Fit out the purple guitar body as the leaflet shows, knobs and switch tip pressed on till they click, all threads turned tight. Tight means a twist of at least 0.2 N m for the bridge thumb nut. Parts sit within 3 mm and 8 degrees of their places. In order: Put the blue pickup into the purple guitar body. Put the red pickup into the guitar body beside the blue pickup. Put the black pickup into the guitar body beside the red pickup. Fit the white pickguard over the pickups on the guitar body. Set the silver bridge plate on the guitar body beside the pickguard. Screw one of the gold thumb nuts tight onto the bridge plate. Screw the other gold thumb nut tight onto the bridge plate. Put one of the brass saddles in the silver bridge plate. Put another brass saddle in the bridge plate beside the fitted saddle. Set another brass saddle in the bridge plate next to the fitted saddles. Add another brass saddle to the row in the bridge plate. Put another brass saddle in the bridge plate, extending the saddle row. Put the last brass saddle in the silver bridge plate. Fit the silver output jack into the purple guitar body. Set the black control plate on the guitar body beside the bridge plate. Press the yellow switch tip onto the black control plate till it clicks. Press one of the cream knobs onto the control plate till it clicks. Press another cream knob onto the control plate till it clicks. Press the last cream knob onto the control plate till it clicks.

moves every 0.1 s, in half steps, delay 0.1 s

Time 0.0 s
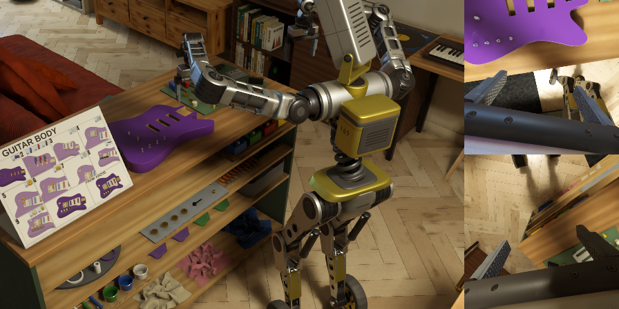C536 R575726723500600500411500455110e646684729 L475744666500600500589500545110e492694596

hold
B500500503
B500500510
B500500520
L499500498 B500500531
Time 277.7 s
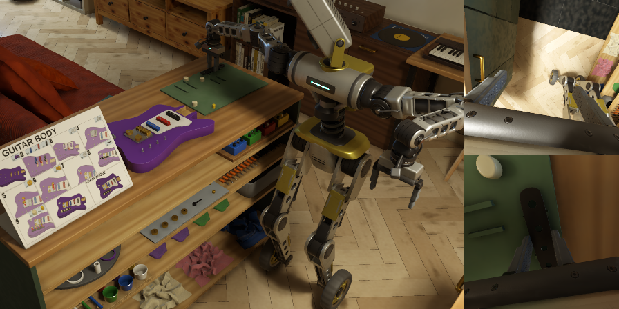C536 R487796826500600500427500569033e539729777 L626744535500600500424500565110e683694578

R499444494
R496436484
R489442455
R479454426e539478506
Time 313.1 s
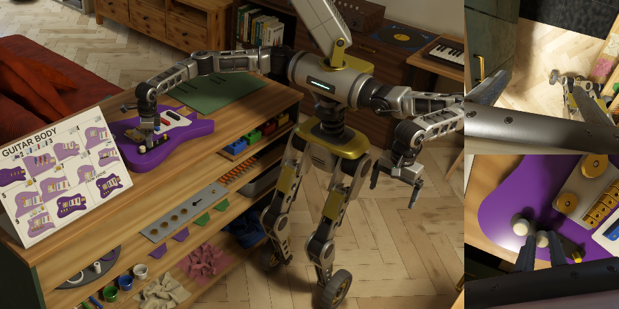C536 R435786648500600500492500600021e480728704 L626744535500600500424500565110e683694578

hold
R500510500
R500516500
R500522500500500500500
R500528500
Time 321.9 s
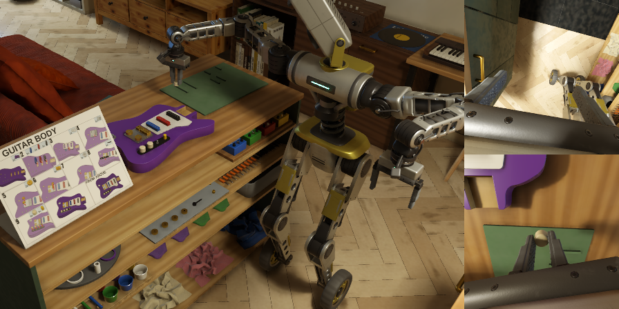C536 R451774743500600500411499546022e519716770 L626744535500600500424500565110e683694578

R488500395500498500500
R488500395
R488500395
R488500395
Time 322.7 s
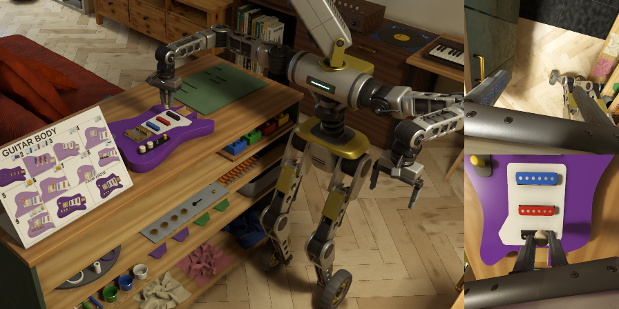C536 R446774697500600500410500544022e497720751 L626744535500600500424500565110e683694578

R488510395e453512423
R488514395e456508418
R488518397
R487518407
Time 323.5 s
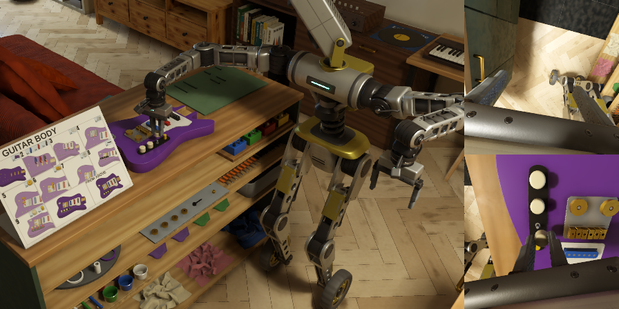C536 R441780657500600501410500544022e481725718 L626744535500600500424500565110e683694578

hold
R500500500
hold
R500502500
R500506500
R500512500
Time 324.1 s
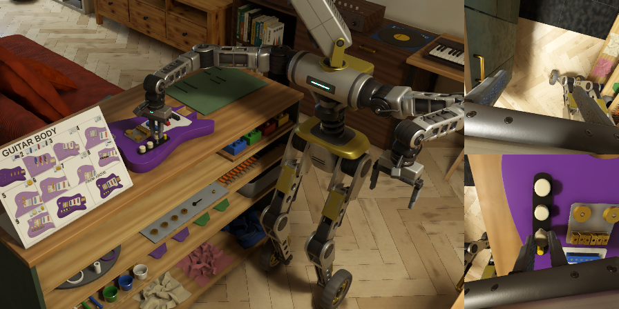C536 R441781655500600500410500543022e481726715 L626744535500600500424500565110e683694578

R500516500
R500516500
R500516500
R500518500
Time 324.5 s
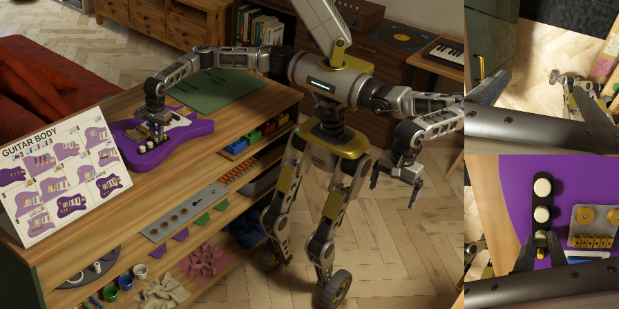C536 R441784655500600500410500543022e481727715 L626744535500600500424500565110e683694578

R500512500
hold
hold
R500510500
R500516500
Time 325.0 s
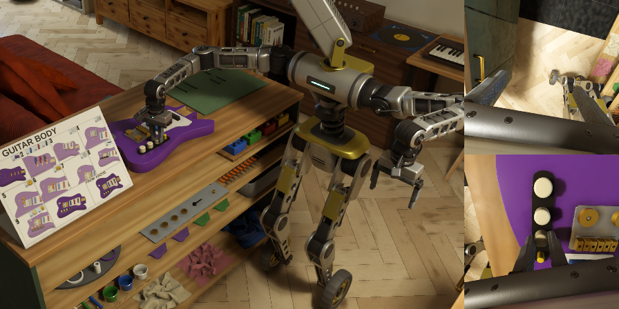C536 R441786655500600500410500543022e481727715 L626744535500600500424500565110e683694578

R500522500500500500500
R500528500
hold
hold
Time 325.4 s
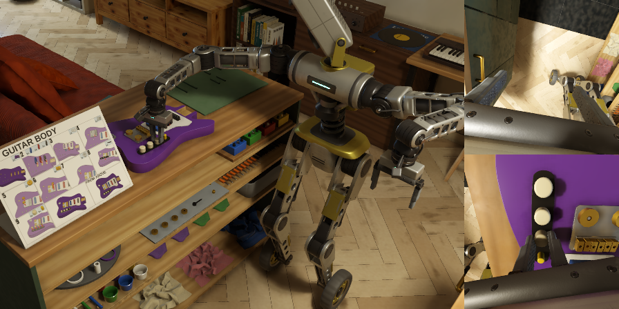C536 R441786655499600500410500543022e481728715 L626744536500600500424500565110e683694578

R498518500
R498510500
R498504500
R498498500
hold
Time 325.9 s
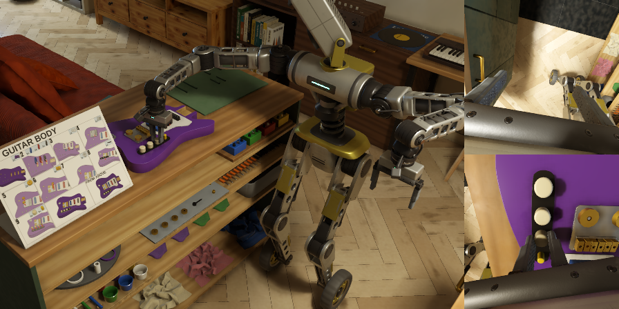C536 R441786655500600500410500543022e481728715 L626744535500600500424500565110e683694578

hold
hold
R498498500500500500510
R498498500500500500508
hold
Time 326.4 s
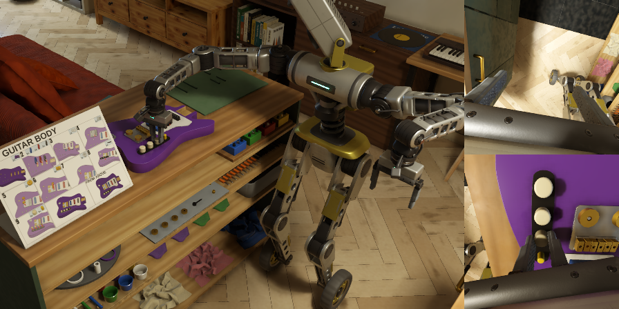C536 R441786655500600500410500543022e481728715 L626744535500600500424500565110e683694578

hold
hold
hold
R502482500
R500464500500500500503
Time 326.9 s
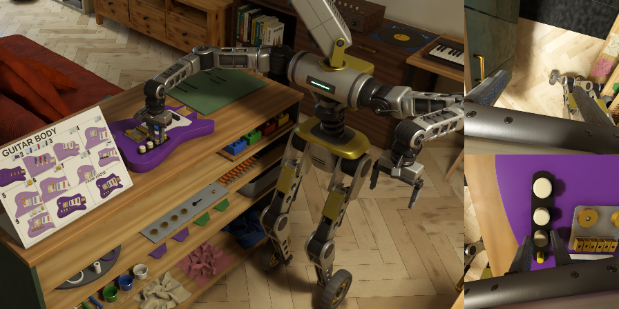C536 R441786655500600500410500543030e481727715 L626744535500600500424500565110e683694578

R498448502
R499438508500500500519
R498432520
R494428533500500500526
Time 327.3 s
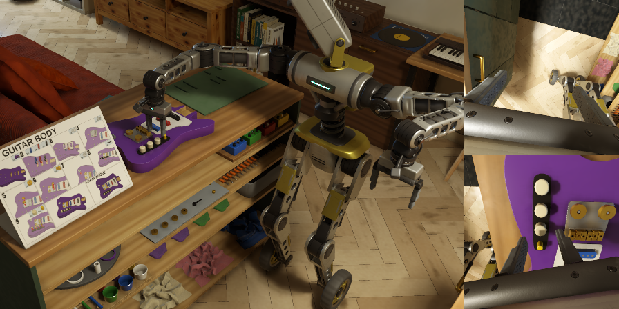C536 R441775655500600500410500543052e481724715 L626744535500600500424500565110e683694578

R493424543
R492424549500500500522
R491428547
R493434543500500500510
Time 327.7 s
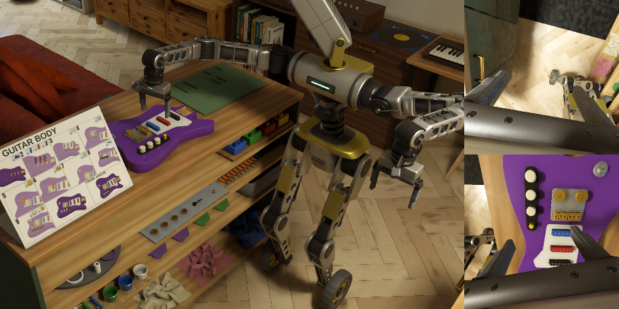C536 R440758664500600500410500543100e482719721 L626744535500600500424500565110e683694578

R494450533
R495466525
R497482512
hold
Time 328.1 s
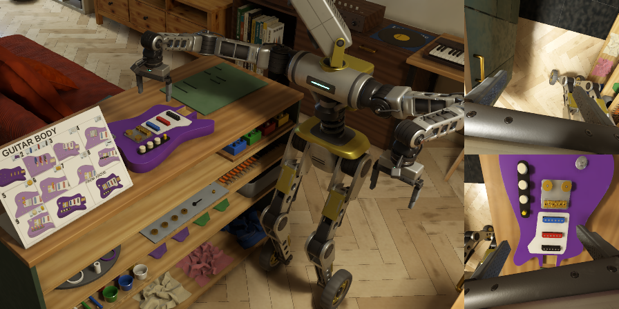C536 R438747672500600500410500543110e483716724 L626744535500600500424500565110e683694578

hold
hold
hold
hold
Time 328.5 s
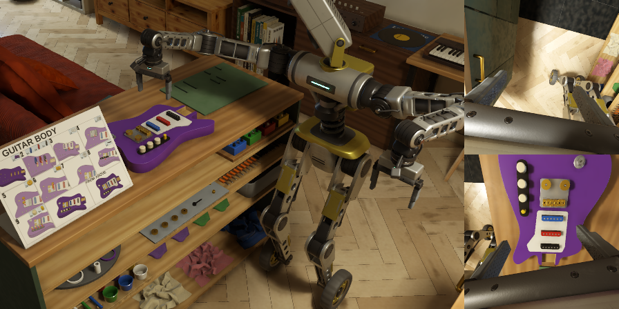C536 R438746672500600500410500543110e483716724 L626744535500600500424500565110e683694578

hold
hold
hold
hold
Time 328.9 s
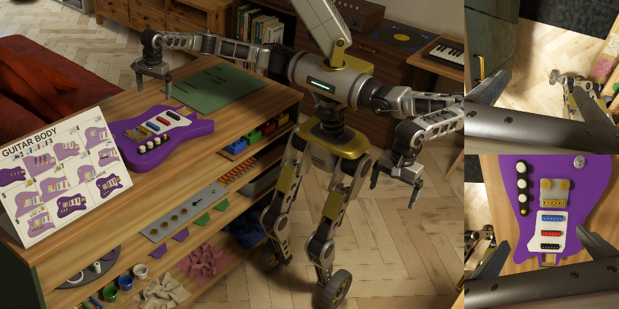C536 R438746672500600500410500543110e483716724 L626744535500600500424500565110e683694578

done
